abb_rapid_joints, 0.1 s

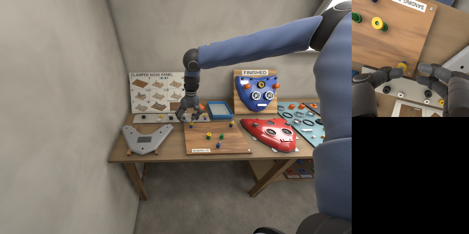R joints 116 38 -118 114 -72 15 68, 700 -195 93, -1 0 -100, -9 100 0, 30, tips 0 -27 158, 15 25 160, -15 25 160. Torso joints 623. Base. Camera 141 -20 599, 76 -13 -64, -17 -99 0
MoveAbsJ [116.5,37.6,-117.6,113.9,-72.2,14.9,68.1], vmax, fine, tool0;
g_MoveTo 29.9;
Set_thumb [0.0,-27.0,158.2];
Set_index [15.2,25.4,159.7];
Set_middle [-15.2,25.3,159.8];
Set_torso [623.1];
Set_base [0.0,0.0,0.0];

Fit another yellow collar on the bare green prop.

MoveAbsJ [115.0,32.9,-116.5,108.4,-72.1,15.7,73.2], vmax, fine, tool0;
g_MoveTo 30.0;
Set_thumb [0.0,-26.9,158.3];
Set_index [15.2,25.1,159.6];
Set_middle [-15.2,24.8,159.7];
